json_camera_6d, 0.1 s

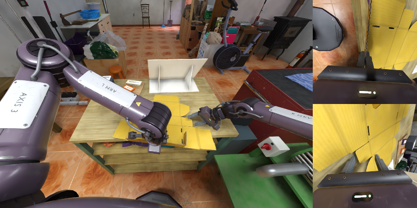R 223 99 670, -61 33 72, -70 -66 -29, 60. L 1 186 536, 4 47 88, 12 -88 46, 3. Base. Head 9 46. Camera 605, 0 -69 -72
{"right": {"position": [0.223, 0.099, 0.670], "rotation": [-0.379, 0.677, -0.630, -0.697, -0.657, -0.287], "gripper": 0.060}, "left": {"position": [0.001, 0.186, 0.536], "rotation": [-0.992, -0.089, 0.090, 0.121, -0.878, 0.464], "gripper": 0.003}, "base": [0.000, 0.000, 0.000], "head": [0.150, 0.800]}

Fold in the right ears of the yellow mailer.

{"right": {"position": [0.232, 0.088, 0.692], "rotation": [-0.287, 0.761, -0.582, -0.702, -0.580, -0.413], "gripper": 0.060}, "left": {"position": [0.001, 0.179, 0.521], "rotation": [-0.991, -0.092, 0.095, 0.120, -0.927, 0.357], "gripper": 0.000}, "base": [0.000, 0.000, 0.000], "head": [0.150, 0.800]}
